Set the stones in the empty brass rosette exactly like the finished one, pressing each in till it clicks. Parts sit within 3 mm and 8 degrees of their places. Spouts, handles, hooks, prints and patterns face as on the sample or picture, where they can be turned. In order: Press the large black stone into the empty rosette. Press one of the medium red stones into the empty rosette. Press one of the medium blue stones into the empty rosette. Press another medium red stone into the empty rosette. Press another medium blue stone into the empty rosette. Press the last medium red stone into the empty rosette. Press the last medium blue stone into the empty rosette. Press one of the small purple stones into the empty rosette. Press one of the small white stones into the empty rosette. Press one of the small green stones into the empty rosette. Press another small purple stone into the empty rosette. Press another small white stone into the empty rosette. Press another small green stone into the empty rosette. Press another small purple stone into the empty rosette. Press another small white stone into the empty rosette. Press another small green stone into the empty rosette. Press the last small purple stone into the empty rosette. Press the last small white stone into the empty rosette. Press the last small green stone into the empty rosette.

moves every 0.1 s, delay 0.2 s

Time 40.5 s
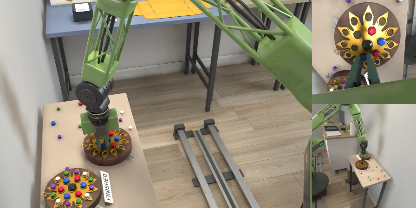C539 R455704443500600500597500524015e501536427

R500507500
R500506500
hold
hold
R500504499
R500502499499500500510
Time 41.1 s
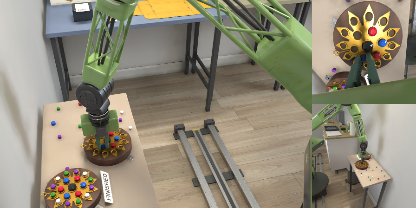C539 R455706443500600500597500524015e500537428

R500501499499500500506
hold
hold
R500499501
R500493501
R499486502500499500507
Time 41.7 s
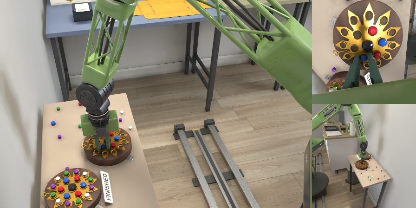C539 R455706443500600500597500524021e500537428

R496478509500496500500
R491476520500493500500
R483484535500489500500
R478495546500486500500
R475505551500486500500
